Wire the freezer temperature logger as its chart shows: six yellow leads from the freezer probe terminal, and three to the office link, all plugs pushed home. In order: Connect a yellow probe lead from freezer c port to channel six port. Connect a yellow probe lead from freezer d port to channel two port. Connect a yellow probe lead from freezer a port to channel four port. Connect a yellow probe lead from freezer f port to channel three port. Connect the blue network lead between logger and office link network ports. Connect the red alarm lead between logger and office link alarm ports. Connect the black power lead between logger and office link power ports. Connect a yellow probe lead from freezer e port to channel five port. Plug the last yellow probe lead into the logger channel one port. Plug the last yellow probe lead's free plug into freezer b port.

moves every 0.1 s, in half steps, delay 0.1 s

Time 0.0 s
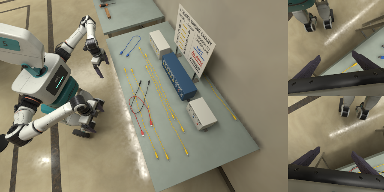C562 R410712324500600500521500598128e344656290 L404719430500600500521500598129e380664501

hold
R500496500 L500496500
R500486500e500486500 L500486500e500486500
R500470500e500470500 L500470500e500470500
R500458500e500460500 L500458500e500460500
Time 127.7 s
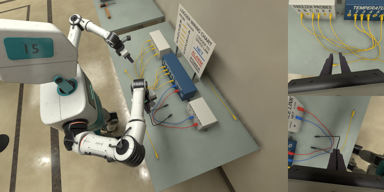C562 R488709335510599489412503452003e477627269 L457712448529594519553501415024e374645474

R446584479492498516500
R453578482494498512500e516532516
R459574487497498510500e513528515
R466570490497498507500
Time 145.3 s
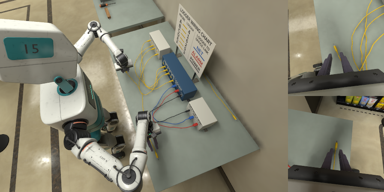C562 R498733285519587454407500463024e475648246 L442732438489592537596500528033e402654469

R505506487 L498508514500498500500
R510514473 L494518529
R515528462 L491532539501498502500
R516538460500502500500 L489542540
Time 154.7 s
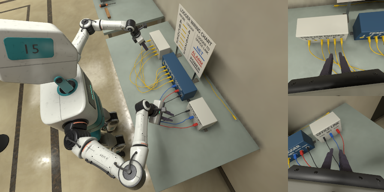C562 R526714324562578503470528409024e476646249 L486714481534592517543500410024e387652474

R501494367490532500500e457510435 L461488479498492504500
R500494368490530500500e453516437 L459488480497490502500
R500496368491530501500e451520441 L458488478498490501500
R501496370491530501500e450520447 L458490478500492503500
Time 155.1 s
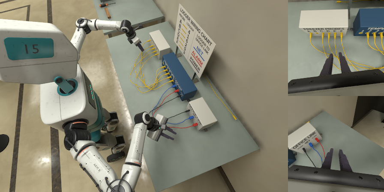C562 R526712296562577485451523416024e466649234 L477711476532593518549500413024e381651475

R501496370491530501500 L459492477500492503500
R501496370491530501500 L459492477498492504500
R498496369491530501500 L458492478497492502500
R499496371490530500500 L458494478498492501500
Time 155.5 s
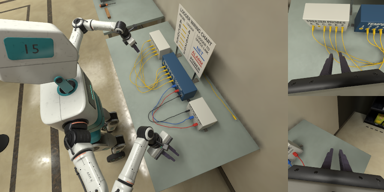C562 R526711267555577467433517428024e454654223 L467709471529594520555500416024e375651476

R499498371491530501500 L458494478500490503500
R501500370492530503500 L458494478500490503500e476496500
R501500370492530503500 L459496477497492502500
R499498371491528501500 L457498477497492502500
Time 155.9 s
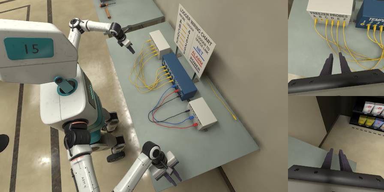C562 R526711239545575452418513444024e444661216 L458708467527594521561500420024e369652476

R499500371492528503500 L458498478500492503500
R499502371492528503500 L458498478500492503500
R502502371492530503500 L461500479497492502500
R500502372491530504500 L465502481497492502500
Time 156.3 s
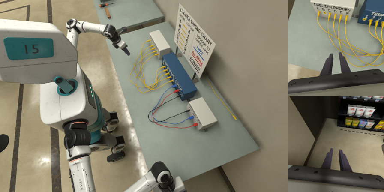C562 R525711214533574441409508460024e439663214 L450707462525594522565500424024e363653476

R500502372492528506500 L468502486500492503500
R503502373493526505500 L472500485500494503500
R501504377495526503500 L479500488498496501500
R502502388494524502500e538480519 L484500492e493502497
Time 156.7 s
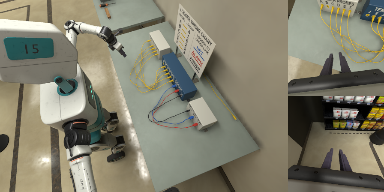C562 R525712182513572432401502483024e442662215 L442707458523595522569500428024e359655476

R503500417494518502500 L489500495500498500500e492498499
R505498448496510501500 L492502496
R503500476
Re506490505
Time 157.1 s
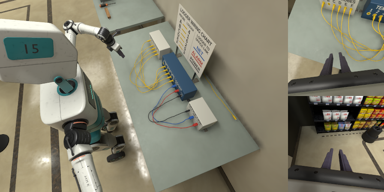C562 R524712164502570429400500497024e449660219 L439707457522595522571500429024e357655476

R503500500e503492505
R503500500500500500500
hold
hold
